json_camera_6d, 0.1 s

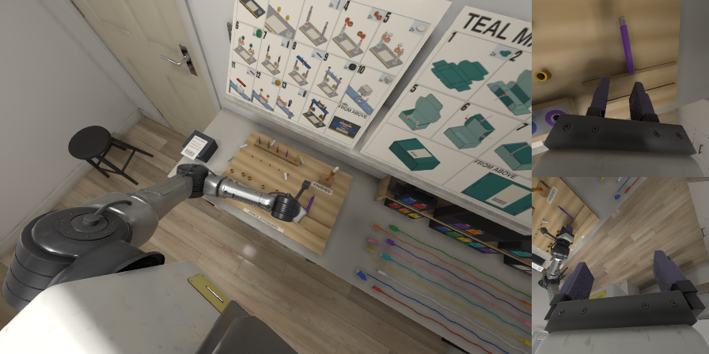R 348 212 152, 0 36 93, 50 81 -32, 94. L 132 128 720, 42 17 89, 64 64 -42, 34. Base. Head 37 69. Camera 814, 0 -36 -93
{"right": {"position": [0.348, 0.212, 0.152], "rotation": [0.866, -0.466, 0.180, 0.499, 0.807, -0.317], "gripper": 0.094}, "left": {"position": [0.132, 0.128, 0.720], "rotation": [0.641, -0.752, -0.155, 0.644, 0.637, -0.424], "gripper": 0.034}, "base": [0.000, 0.000, 0.000], "head": [0.645, 1.201]}

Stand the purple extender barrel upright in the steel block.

{"right": {"position": [0.348, 0.212, 0.152], "rotation": [0.867, -0.466, 0.180, 0.499, 0.807, -0.316], "gripper": 0.094}, "left": {"position": [0.162, 0.113, 0.732], "rotation": [0.633, -0.757, 0.161, 0.746, 0.540, -0.390], "gripper": 0.034}, "base": [0.000, 0.000, 0.000], "head": [0.644, 1.200]}
